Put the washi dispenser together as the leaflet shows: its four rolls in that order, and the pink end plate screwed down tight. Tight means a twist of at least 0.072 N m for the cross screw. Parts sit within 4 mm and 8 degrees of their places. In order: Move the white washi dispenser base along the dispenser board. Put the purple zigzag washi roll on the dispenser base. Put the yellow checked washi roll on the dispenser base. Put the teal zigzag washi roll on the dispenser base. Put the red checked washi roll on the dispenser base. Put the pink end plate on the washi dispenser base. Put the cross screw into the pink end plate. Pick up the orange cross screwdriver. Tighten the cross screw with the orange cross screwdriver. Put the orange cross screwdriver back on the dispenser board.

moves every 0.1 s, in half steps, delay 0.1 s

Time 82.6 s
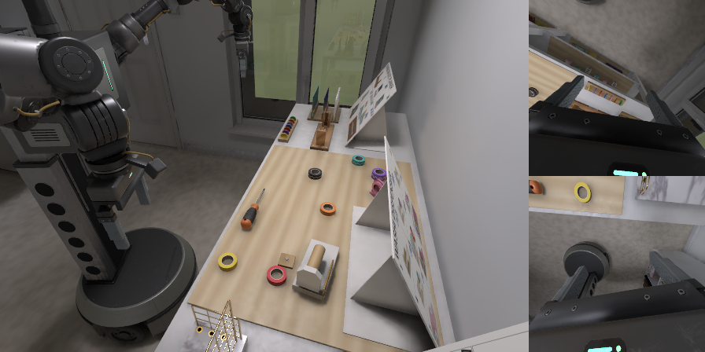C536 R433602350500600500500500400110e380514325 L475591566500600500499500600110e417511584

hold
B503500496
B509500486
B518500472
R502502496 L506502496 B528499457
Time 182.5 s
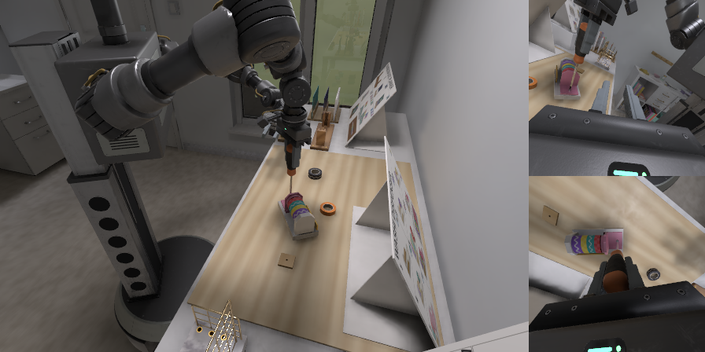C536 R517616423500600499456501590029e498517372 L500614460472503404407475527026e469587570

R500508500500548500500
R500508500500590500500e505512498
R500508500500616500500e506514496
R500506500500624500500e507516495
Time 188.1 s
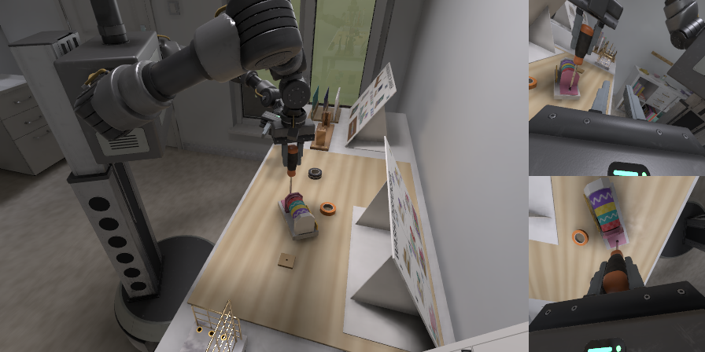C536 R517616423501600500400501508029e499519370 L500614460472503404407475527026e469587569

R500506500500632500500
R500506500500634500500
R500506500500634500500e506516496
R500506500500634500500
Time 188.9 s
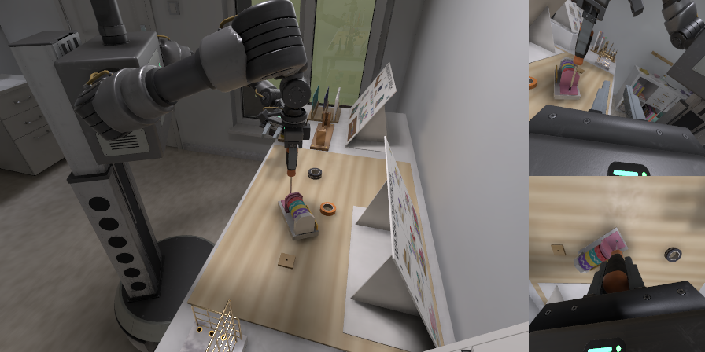C536 R517616423500600499517501598029e501524370 L500614460471503404407475527026e469587569

R500506500501634498500
R500506500501632498500e504514493
R501506498502632501500
R503506499502632501500e504514493
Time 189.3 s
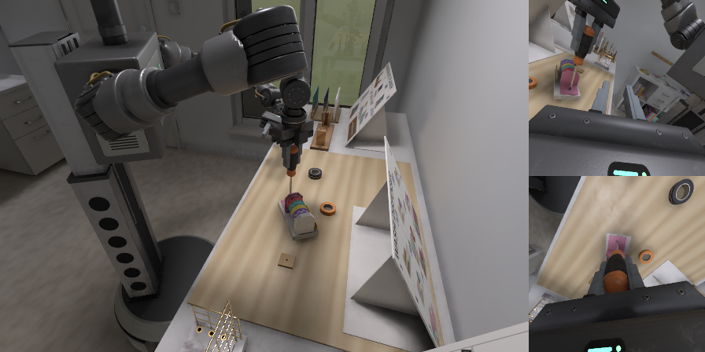C536 R517616423500600499588501548029e501525369 L500614460471503404407475527026e469587570

R502506501500632500500e500498500
R500506500500634500500e499494502
R500506500499634497500
R500506500501634498500
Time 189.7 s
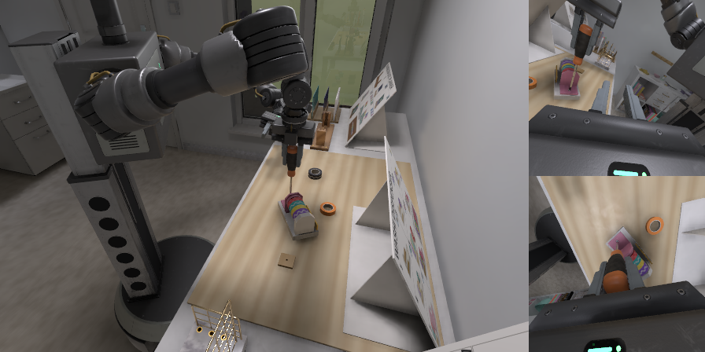C536 R517616423499600500588501452029e502526368 L500614461472503404407475527026e469587569

R502506501500632500500e504516493
R503506499500624500500
R502506501500584500500
hold
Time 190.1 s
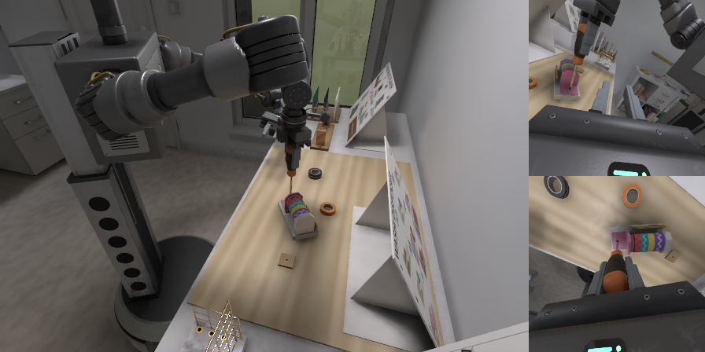C536 R517617423499600500533501406029e502528367 L500614460471503404407475527026e469587569

R501506498
R501506498501502498500
hold
hold
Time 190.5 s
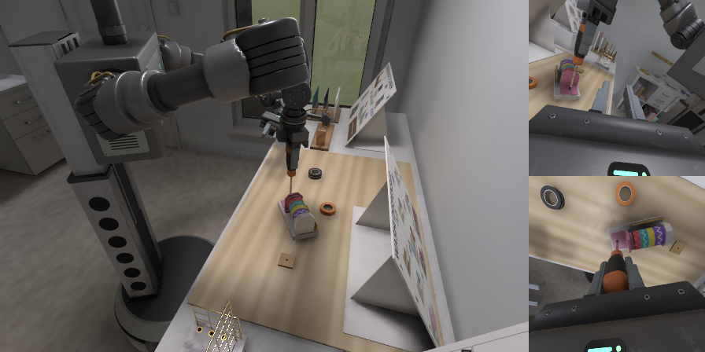C536 R517617423500600500525501403029e502529367 L500614460471503404407475527026e469587570

hold
R503502499
R503498499
R501492498e495484502
R500490500500492500500e492472507
R500490500498450499500e490466511
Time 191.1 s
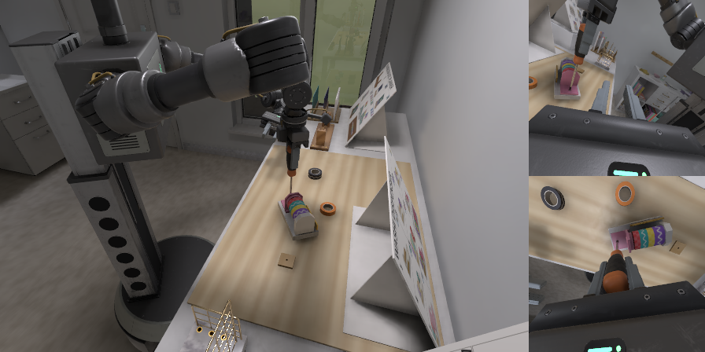C536 R517616423499600501525501403029e502528367 L500614460471503404407475527026e469587570

R499496502498404499500e494474512
R499498502500376500500
R500500500500370500500
R501500498500368500500
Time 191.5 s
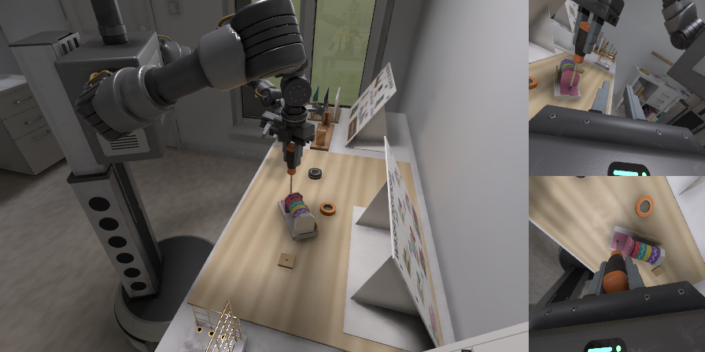C536 R517615423499600500584501446029e500523369 L500614460472503404407475527026e469587570

R501500498500370500500
R500498500500368500500
R500498500500368500500e495486506
R500498500500368500500
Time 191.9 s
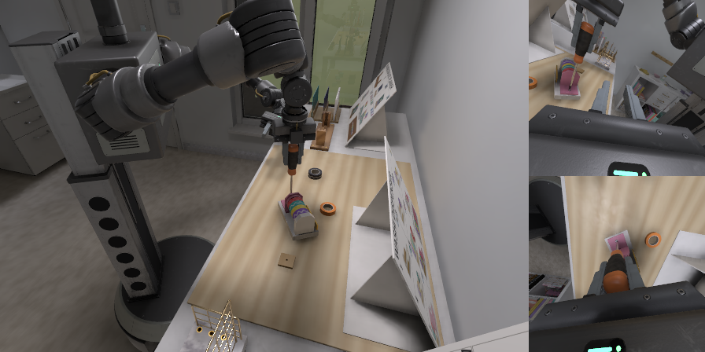C536 R517615423500600499595501532029e500521370 L500614460471503404407475527026e469587570

R498500499500370500500e494482508
R497500501500368500500
R499498502500370500500
R500498500500370500500e495484506
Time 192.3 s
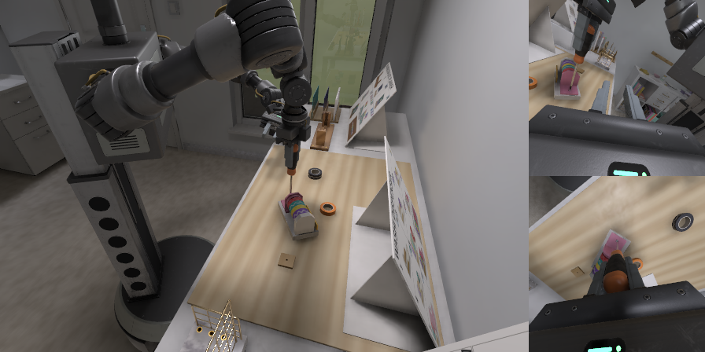C536 R517615423500600499545501589029e499519371 L500614460471503404407475527026e469587570

R500500500500368500500
R500500500500368500500
R500500500500368500500
R500498500500368500500e500506491
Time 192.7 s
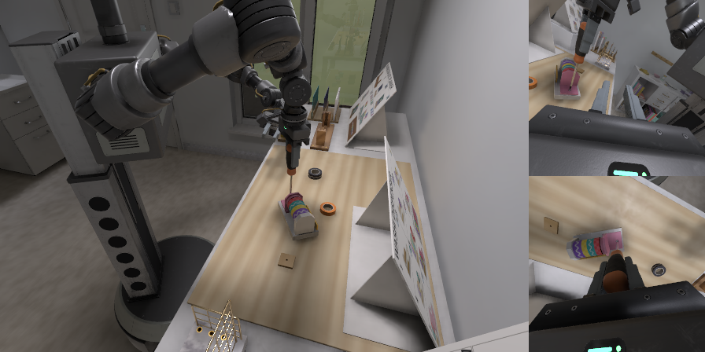C536 R517615423501600499449501586029e498516372 L500614460471503404407475527026e469587569

R498500499500368500500
R498500499502368501500
R500498500500370500500
R499498502500370500500e502504496
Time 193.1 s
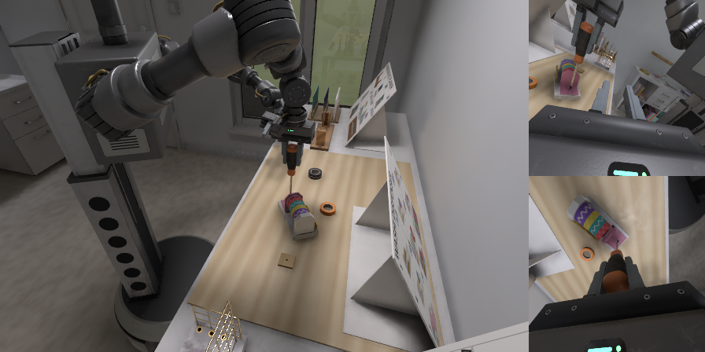C536 R517615423501600500401501513029e498516371 L500614460471503404407475527026e469587570

R499500502500378500500
R500504500500418500500
R501506498500466500500
R500510500500492500500
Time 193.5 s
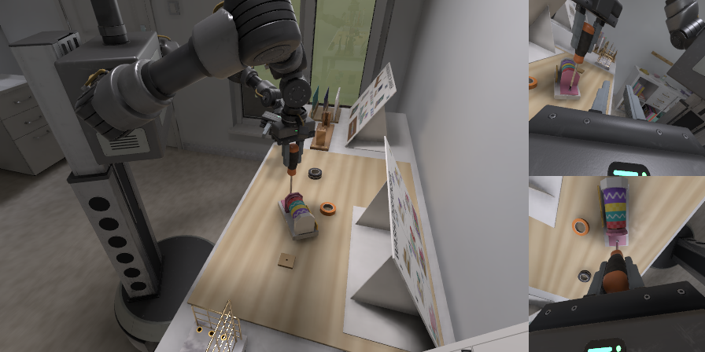C536 R517616423500600500410501457029e498517371 L500614460472503404407475527026e469587570

R500510500500506500500
R500508500500550500500
R500508500500596500500
R501508498500626500500
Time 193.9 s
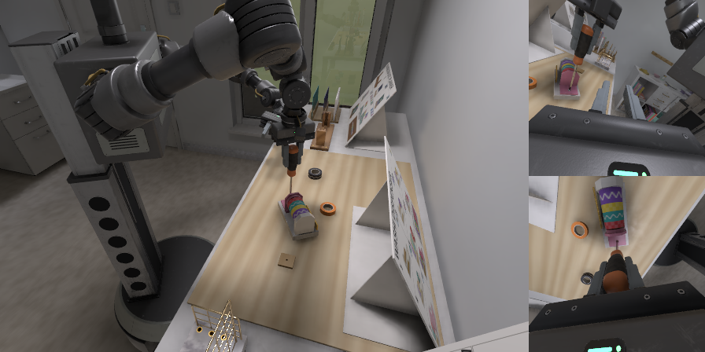C536 R517617423501600500403501475029e499518371 L500614460472503404407475527026e469587570

R501506498500632500500
R501506498500632500500e505516494
R500506500500634500500
R500506500500634500500
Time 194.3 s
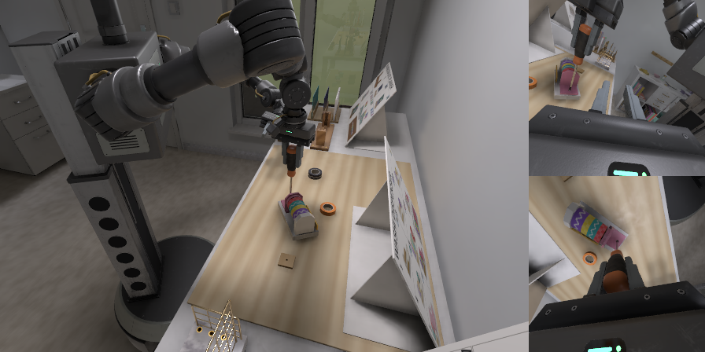C536 R517617423500600500426501567029e500522370 L500614460471503404407475527026e469587570

R500506500500634500500e506516496
R500506500500634500500e504508497
R500506500500634500500e503506499
R500506500500634500500
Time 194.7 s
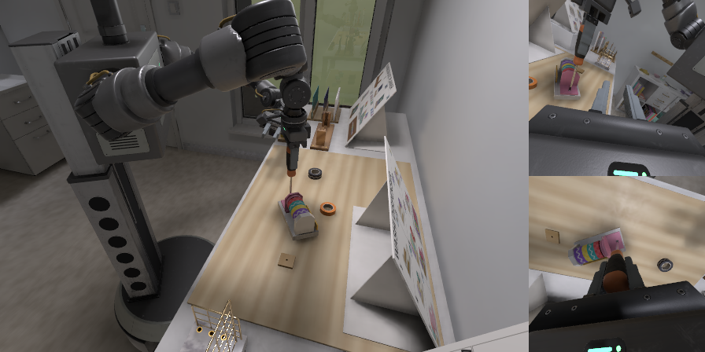C536 R517617423500600499507501600029e501524370 L500614460471503404407475527026e469587570

R500506500500632500500e504514493
R500506500501632498500
R500506500501632498500
R500506500501634498500e505516491
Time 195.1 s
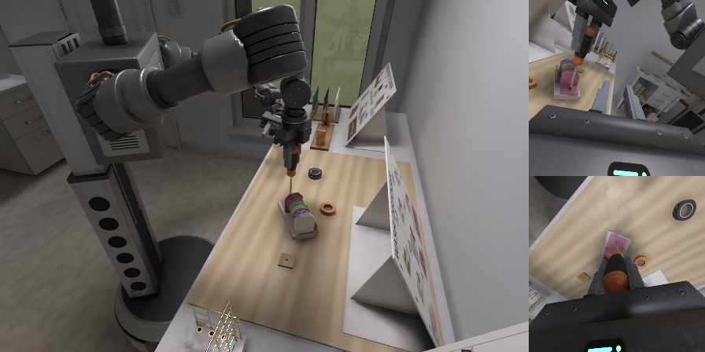C536 R517617423500600499582501558029e502526369 L500614460471503404407475527026e469587570

R503506499502634501500e499500497
R503506499502634501500e497492501
R500506500500632500500
R500506500498632499500
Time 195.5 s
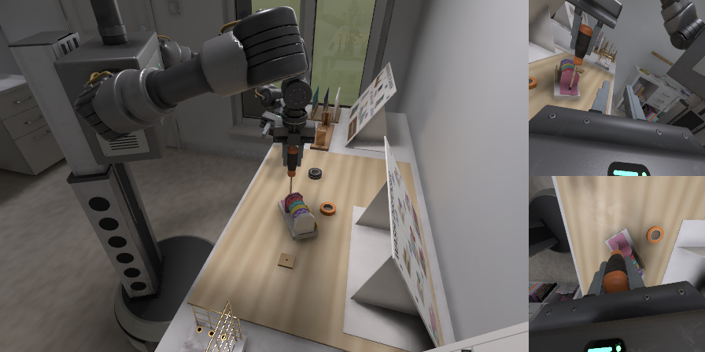C536 R517617423499600500596501473029e502526368 L500614460471503404407475527026e469587570

R500506500500634500500e504516493
R501506498500634500500
R500506500501624498500e501506498
R500506500500584500500
